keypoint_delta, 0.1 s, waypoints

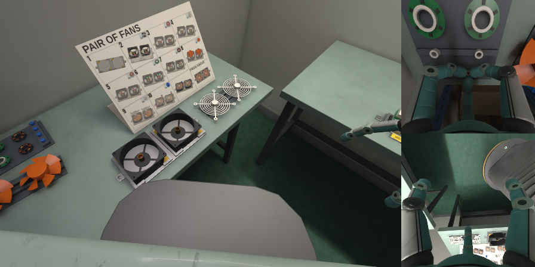R 377 347 172, 0 100 0, -99 0 -15, 142, tips 0 -82 147, 71 41 147, -71 41 147. L -689 530 219, 0 100 0, 97 0 -24, 7, tips 0 12 132, 10 -6 132, -10 -5 132. Base. Camera 542, 0 82 58, 100 0 0

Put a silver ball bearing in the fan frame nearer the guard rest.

R499500500501499500501500501 L499499500494499502508499498t500494496i493505494m507504495 B500500500
